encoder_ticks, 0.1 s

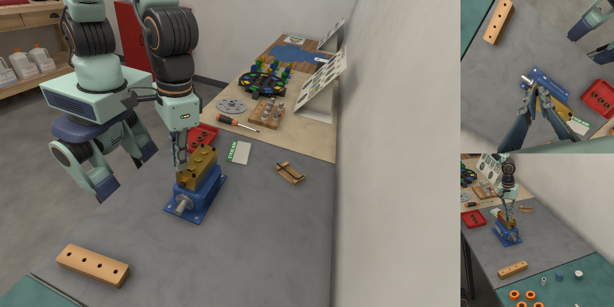R joints 26 21 1 114 0 46 -77, 425 -177 169, 0 1 -100, -80 60 0, 8. Torso joints 389. Base. Camera 651 -516 541, -22 73 -64, 92 37 10
2340,2283,2063,3340,2049,2571,1167,8,389,0,0,2048

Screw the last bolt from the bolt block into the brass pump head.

2338,2284,2062,3338,2047,2574,1170,6,389,0,0,2048
